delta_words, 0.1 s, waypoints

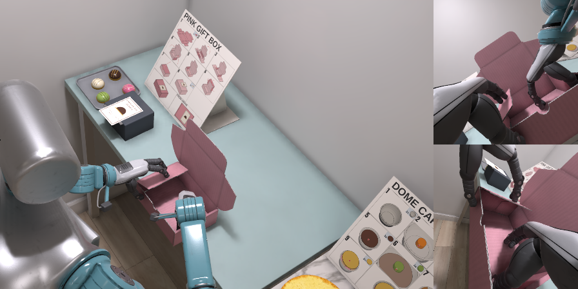R 52 1302 878, -5 100 1, 11 0 99, 75, tips 15 2 124, 21 91 126, 4 92 125. L -35 1244 948, 54 83 17, -65 53 -54, 78, tips 13 2 124, 21 -92 125, 4 -92 125. Base. Camera 1319, 9 74 67, 99 -11 0

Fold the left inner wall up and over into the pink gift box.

R down 11 near 2 tipnear 2 tipleft 1 open 5t500500500i500500500m500507502 L right 8 down 9 near 2 tipnear 2 tipleft 9 close 15t503494501i501501500m500500500 B500500500
